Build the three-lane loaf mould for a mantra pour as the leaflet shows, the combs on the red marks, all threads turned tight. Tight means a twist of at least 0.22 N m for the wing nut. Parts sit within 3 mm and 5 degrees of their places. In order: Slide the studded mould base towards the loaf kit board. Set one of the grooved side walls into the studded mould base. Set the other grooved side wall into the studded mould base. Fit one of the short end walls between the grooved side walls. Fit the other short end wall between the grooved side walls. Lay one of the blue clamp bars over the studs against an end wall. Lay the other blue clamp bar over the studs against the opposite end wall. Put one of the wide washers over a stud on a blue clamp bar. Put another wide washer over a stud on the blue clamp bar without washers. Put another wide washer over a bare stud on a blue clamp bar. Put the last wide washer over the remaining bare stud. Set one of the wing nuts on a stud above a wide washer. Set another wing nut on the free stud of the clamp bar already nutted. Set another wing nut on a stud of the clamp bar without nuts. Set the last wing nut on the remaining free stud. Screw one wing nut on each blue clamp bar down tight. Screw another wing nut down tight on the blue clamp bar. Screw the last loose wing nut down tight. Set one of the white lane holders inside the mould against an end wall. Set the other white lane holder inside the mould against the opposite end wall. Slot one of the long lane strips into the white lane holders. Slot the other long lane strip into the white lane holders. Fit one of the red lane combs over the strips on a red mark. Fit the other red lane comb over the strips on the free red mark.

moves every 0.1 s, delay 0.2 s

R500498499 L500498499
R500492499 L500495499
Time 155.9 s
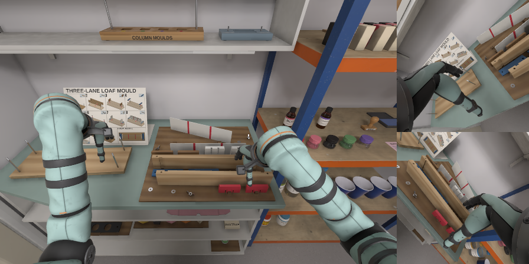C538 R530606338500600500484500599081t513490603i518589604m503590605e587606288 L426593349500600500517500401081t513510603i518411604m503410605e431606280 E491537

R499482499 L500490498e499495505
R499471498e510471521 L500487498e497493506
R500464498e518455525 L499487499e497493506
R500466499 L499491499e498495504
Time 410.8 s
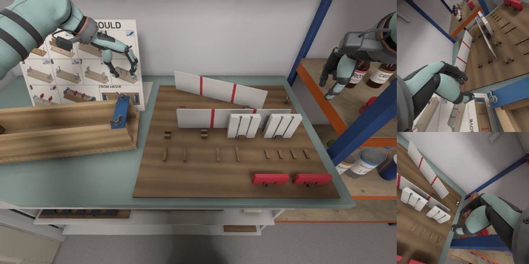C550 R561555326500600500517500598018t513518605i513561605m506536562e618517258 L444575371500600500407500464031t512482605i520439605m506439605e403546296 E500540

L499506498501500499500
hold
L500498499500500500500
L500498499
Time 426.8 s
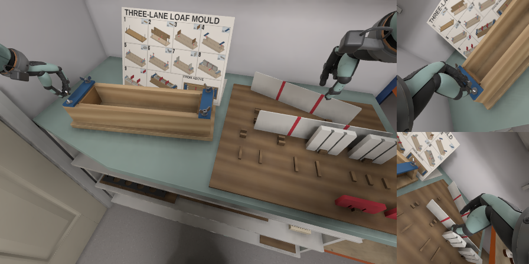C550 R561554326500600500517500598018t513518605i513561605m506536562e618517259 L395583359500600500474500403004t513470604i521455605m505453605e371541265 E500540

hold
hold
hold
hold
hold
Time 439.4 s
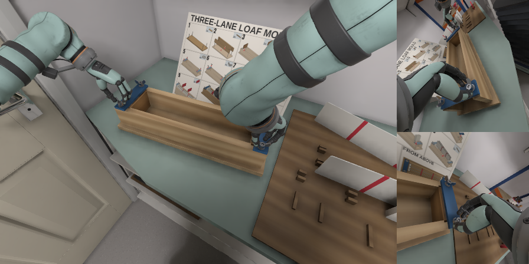C550 R535586316500600501596500527018t512524604i520554606m506555606e548486277 L436587355501600500403501523018t513476604i520445605m505446605e398552293 E500540

R501492497499463500500e532496496 L502495497500510501500t499499500
R500492497499446500500e566507504 L501492498500489501500
R499492497500441500500m500501500e588523508 L500490498500463501500t498498500i501501500
R500493498501442501500e590534501 L500491498500446501500t499499500i501502500
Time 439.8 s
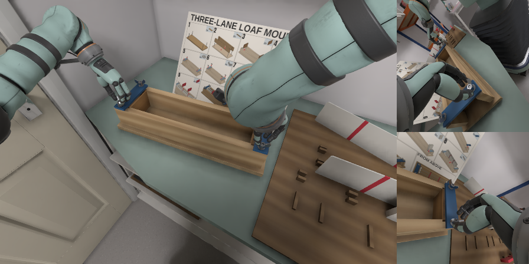C550 R535583316501600499574500568016t513524604i520554606m506552605e563485275 L436585355500600500406500535018t513476605i520445605m505446605e403551296 E500540

R501495498501442501500e583538490 L498492499500441500500i500501500
R501497497501442501500e572538481 L498492499501441499500
R501498497500443501500 L499494498501442499500i499499500
R502499498500446501500 L500497497501446499500
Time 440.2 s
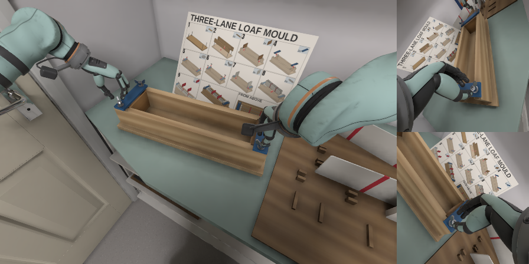C550 R534582315500600500505500600017t513524604i520554606m506554605e590496274 L435582356499600500407498463016t512475605i520447605m505446605e387552285 E500540

R503499499500452501500 L500498498501453499500
R502499499500457501500e516519493 L500499498500457499500
R501499500500458501500e515529502 L499499498500457499500
R501499500500456501500e514537509 L500498498500456500500
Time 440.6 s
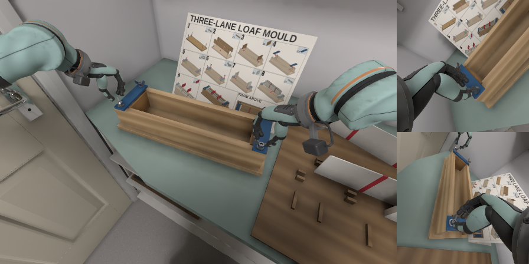C550 R535582315500600500433501575017t513524604i520554606m506554605e609508265 L435582355499600500460500409017t512475605i520446605m505446605e379545277 E500540

R502499499500453501500 L501498498500454500500
R503499499500448500500 L501499498500449500500
R501499499500445500500 L501498497500444500500
R500500499500451501500 L501498497500441500500
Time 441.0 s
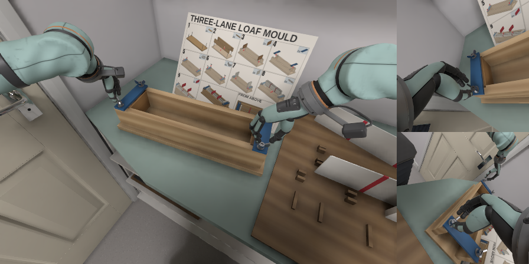C550 R536582315501600499401501515017t513524604i520554606m506554605e614520268 L435582355500600499527499404017t512475605i520446605m505446605e383540281 E500540

R500503499500461501500 L502499498500442501500e548474527
R500508498500478500500 L502499498499452501500
R500512498 L502501497499463501500e543469513
R499509497 L501506497500477500500e533474507
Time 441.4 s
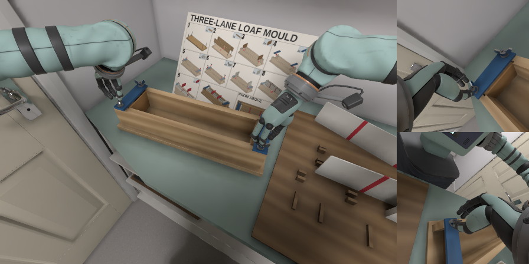C550 R536583315499600499413499451017t513524604i520554606m506554605e608527279 L436582354500600500590500457017t512475605i520446605m505446605e400530292 E500540

R500503497 L500510498501491500500e516493505
R499499498500500500500 L499509498
hold
L499499500
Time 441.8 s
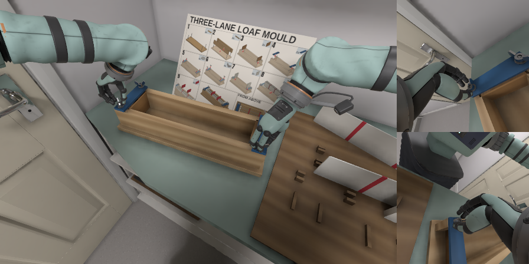C550 R536587314500600499414499449017t513524604i520554606m506554605e607529281 L436586354500600500599500484017t512475605i520446605m505446605e411522296 E500540

R500499499
hold
hold
hold
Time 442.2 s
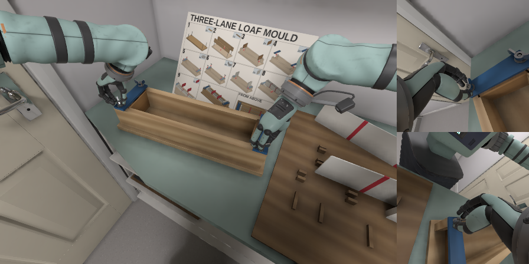C550 R536587314500600499414499449017t513524604i520554606m506554605e607529281 L436587354500600500599500484017t512475605i520446605m505446605e412522296 E500540

hold
R499498498
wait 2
R499499498501525499500 L498498498500525500500
R497499498501550499500e518488474 L497498498500549500500
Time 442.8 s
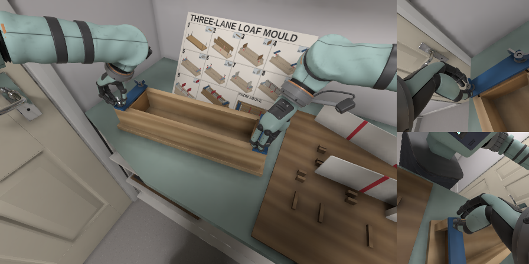C550 R536586314500600499414499449017t513524604i520554606m506554605e607529281 L436587354500600500599500484017t512475605i520446605m505446605e412522296 E500540

R497498497501557500500 L497497497500556499500
R497498498501556500500 L497498499500556499500i501501500
R498498500500551500500e500476485 L498499501501551500500
R498498500500545501500 L499499501501545500500i501503499
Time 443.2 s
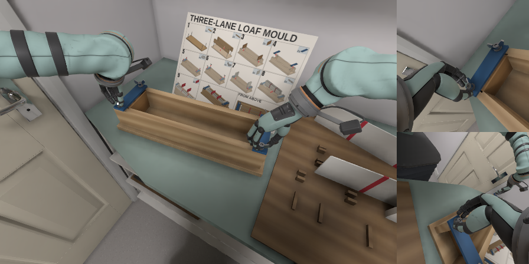C550 R535587314502600500401502516018t512524604i520554606m506555605e614522269 L435587354500600499566499425018t513476605i520444606m505446605e392529287 E500540

R498499499501542500500m499499500 L500499500500543499500
R499498500501544500500t502501500 L500499500500544499500
R499498501501547501500t502502500 L500499500500546499500
R499498501501550500500t502502500 L501498500500549499500
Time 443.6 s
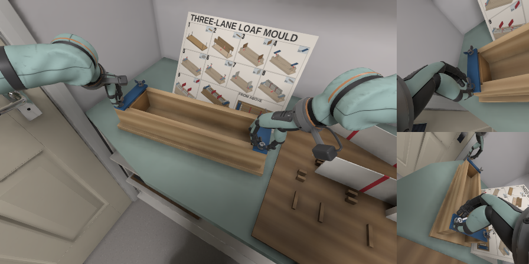C550 R535587314501600499428502570018t511524604i520554606m506555605e613516267 L435586354499600500510500401018t513476605i521445605m505446605e383533280 E500540

R499498501500554500500t502502500e457477531 L501499500500553499500i499503499
R500498501500556500500 L501499501500556500500
R501499500500558499500e434466525 L502498500500559500500
R501499500500559498500t502501500 L503498499500560499500
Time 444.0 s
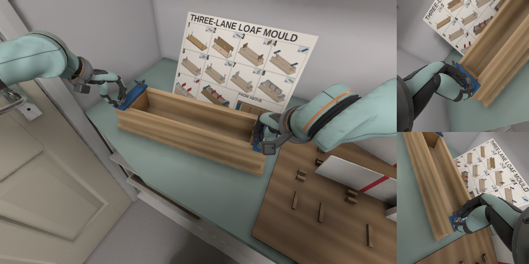C550 R534587315499600499506501600018t512524605i520554606m505555606e595506279 L435587355500600499432499427017t512476605i520445605m505446605e380541278 E500540

R501499499499559498500m500498500e416461503 L503498498501559499500i500503500
R503499498499554499500m500498499e408459487 L503497497501554500500e546515536
R503497498501546499500e421473483 L502497497501545500500i500503500e548514531
R501495499501531499500t499500500m500498499e450489489 L502497497500530501500
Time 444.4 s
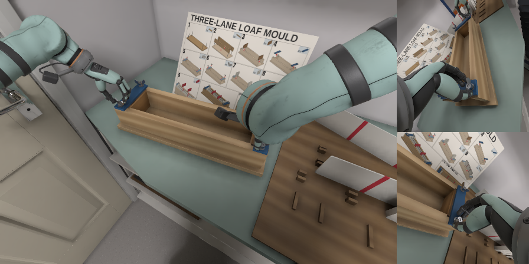C550 R534587315499600498574502567017t513525605i520554606m505555606e570494282 L436587355500600500400500497017t513476605i520446605m505446605e390547288 E500540

R500493499500514500500 L502495497500513502500
R501492498500490500500m500497499e509498498 L501492497500490502500
R500490497500463500500e533496496 L499490497500463501500e467507481
R499491496500446500500e560505501 L498490497500446501500
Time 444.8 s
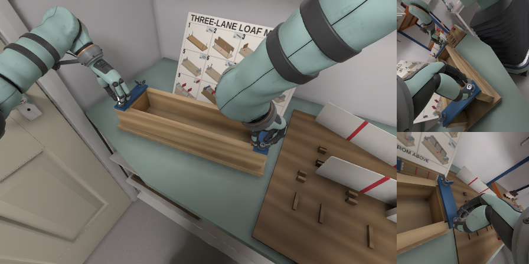C550 R535586316499600499596501528017t513525605i520554606m505555606e550485276 L436586355501600500408501540017t513476605i520447606m505446605e401550295 E500540

R498492497500442500500m500501500e578518504 L498490498500441500500i500499500
R501494499500441501500 L500493499501441500500i500498500
R503496499500441501500 L501495499501441500500
R502497498501442501500 L501496498501441499500
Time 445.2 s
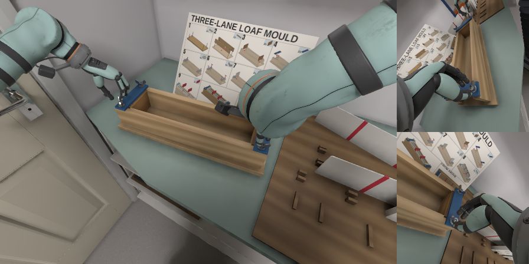C550 R534583315500600499557501582016t513525605i520554606m505553605e572488276 L436583355499600499404499474016t512476605i520448605m505446605e387551285 E500540

R501498497501443501500 L500497497501443499500i500499500
R502499497500447500500e540525480 L500498497501447499500
R502499498500453500500 L500498498501452499500
R501499499500456501500e520524494 L499498498501456500500
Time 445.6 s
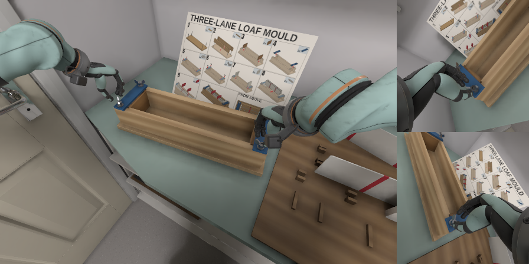C550 R534582315501600499472501596017t513525605i520554606m505554605e602501269 L435582355499600499460499408017t512475605i520446605m505446605e379542276 E500540

R501499500500457501500e521536502 L500499498500457500500
R502499500499456501500e516539509 L501499499500456500500
R502499499499454501500 L502499498499454500500
R502499499500449501500 L502499497499449500500e540477526
